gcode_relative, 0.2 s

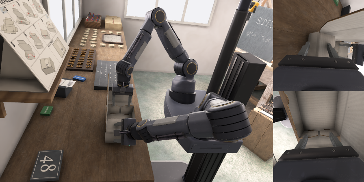R 433 -79 928, 0 0 -100, 100 1 0, 76. L 462 154 930, 46 -62 -64, 0 -72 70, 62. Base. Camera 523 842 1584, -15 -84 -52, -99 10 12

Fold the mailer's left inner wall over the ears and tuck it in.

T1 G91 G1 X0.0 Y0.0 Z0.0 A0.0 B0.0 C0.0 S75.7
T2 G91 G1 X-0.1 Y-11.1 Z-0.2 A4.9 B-3.0 C2.1 S47.5
